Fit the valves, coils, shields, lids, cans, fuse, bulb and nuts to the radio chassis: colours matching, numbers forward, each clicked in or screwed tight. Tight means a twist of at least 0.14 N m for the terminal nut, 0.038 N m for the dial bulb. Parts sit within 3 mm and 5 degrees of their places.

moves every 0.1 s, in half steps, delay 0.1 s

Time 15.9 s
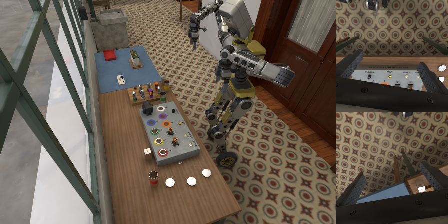C543 R544683646500600500512500401110e594621697 L574676495500600500512500401110e634633457

hold
B500500502
B500500509
B500500518
B500500527
L501500499 B501500535
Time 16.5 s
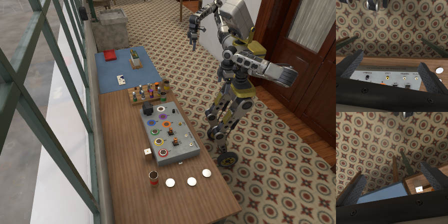C543 R541683641500600500517500402110e588621695 L578676493500600500517500402110e640633457

R499500499 B501500543
B501500550
B500500557
B500500563
B501500568
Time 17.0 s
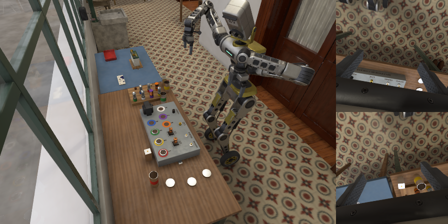C543 R530683623500600500537500407110e565621685 L597676485500600500537500407110e665633463

B501500572
L500500500 B501500575
R501500499 L503500500 B501500578
B501500580
B501500580
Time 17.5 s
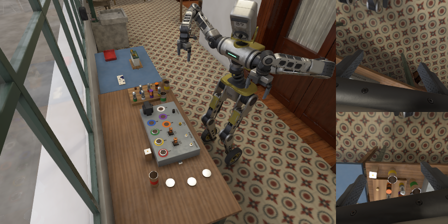C543 R522683592500600500562500422110e537620662 L626676480500600500562500422110e697634479

B501500579
B501500577
B501500575
B501500572
B501500567
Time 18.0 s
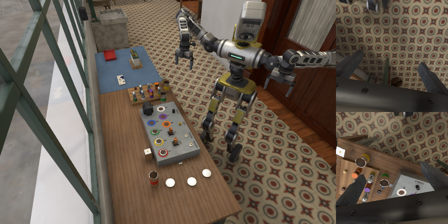C543 R522683564500600500581500441110e520620639 L653676484500600500581500441110e720634499

B501500562
B501500556
B501500549
R499500501 L499500499 B500500541
B500500533
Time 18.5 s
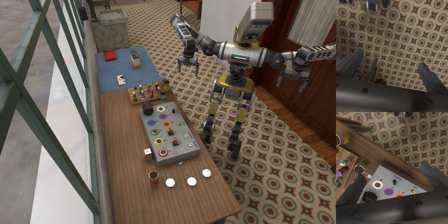C543 R528683541500600500592500460110e509620612 L673676492500600500592500460110e736634522

B500500525
B500500517
R499500501 L499500499 B500500508
B505500502
B514500500
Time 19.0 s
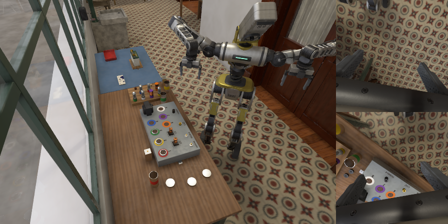C543 R531683535500600500594500467110e507621603 L679676495500600500594500467110e740633532

B526500500
B537500500
B547500500
B555500500
B560500501
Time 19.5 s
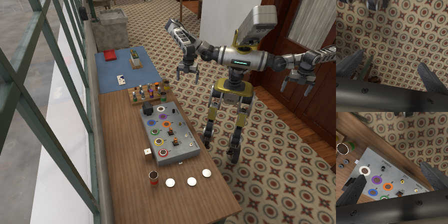C543 R524683514500600500594500467110e500621582 L672676474500600500594500467110e733633511

B562500501
B562500500
B560500500
B556500501
B549500501
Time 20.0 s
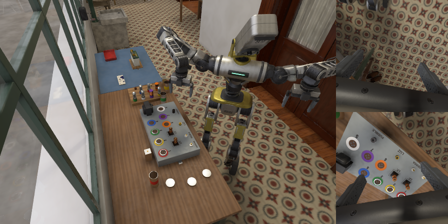C543 R512683482500600500594500467110e488621550 L661676442500600500594500467110e722633479

B540500500
B529500500
B518500500
B507500499
B501500493
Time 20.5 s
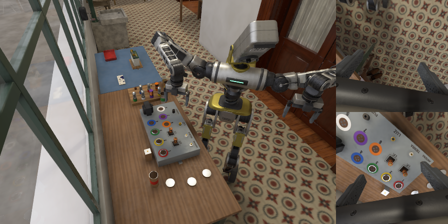C543 R508683468500600500594500467110e484621536 L656676428500600500594500467110e717633465

B501500484
R500500500 B505500473
B508500462
L497500497 B510500452
R500500503 B512500444
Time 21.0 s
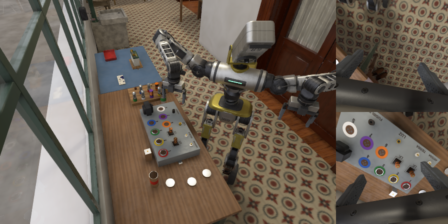C543 R503683476500600500591500458110e485621544 L646676422500600500591500458110e712633455

B513499437
B513499431
B514499427
R499500501 L499500501 B515499424
B515499423
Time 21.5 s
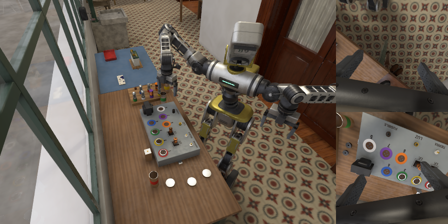C543 R492683499500600500575500434110e496621571 L614676406500600500575500434110e684632416

B515499424
B514499426
B513499429
B513499434
B512499441
